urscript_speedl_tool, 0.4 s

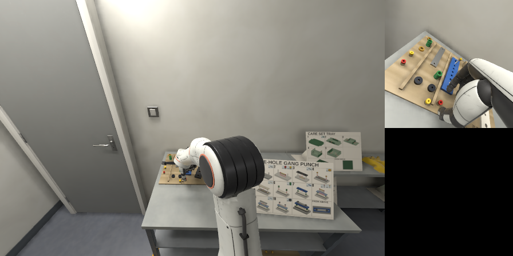R -47 688 632, 1 100 0, 10 0 100, 27, tips 21 33 176, 22 101 178, 9 62 105, -14 57 94, -31 56 84. Base. Camera 756, 0 46 89, 100 0 0

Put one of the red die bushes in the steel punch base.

speedl(in_tool([0.001, -0.001, 0.008, 0.01, -0.01, 0.00]), a=5)
rq_move(205)
set_thumb([0.000, 0.000, 0.000])
set_index([0.000, 0.000, 0.000])
set_middle([0.000, 0.000, 0.000])
set_ring([0.000, 0.000, 0.000])
set_little([0.000, 0.000, 0.000])
set_base([0.000, 0.000, 0.000])
